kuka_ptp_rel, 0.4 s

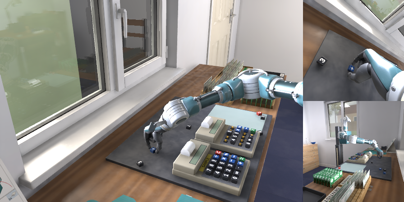R joints 80 35 -94 86 45 -70 81, 661 -128 782, 0 0 -100, 95 -31 0, 17, tips 15 24 124, 15 69 126, 6 44 74, -10 40 66, -22 40 59. Torso joints 592. Base. Camera 224 684 1413, 43 -80 -42, -88 -47 -1

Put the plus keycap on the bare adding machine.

GRIP(7.9)
SET_thumb({thumb_x -0.1, thumb_y 6.1, thumb_z 0.0})
SET_index({index_x 0.1, index_y -8.9, index_z 0.2})
